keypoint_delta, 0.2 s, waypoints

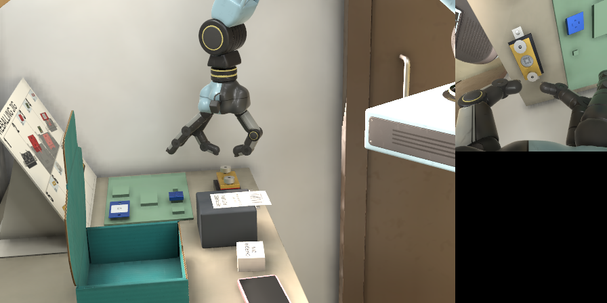R -19 555 1673, 0 100 0, -96 0 29, 32, tips 0 -29 158, 30 124 157, 0 26 160, -30 125 157. Camera 642, -1 31 95, 100 3 0

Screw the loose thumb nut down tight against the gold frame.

R501499502505500525493500476t500500500i500500500m500500500r500500500
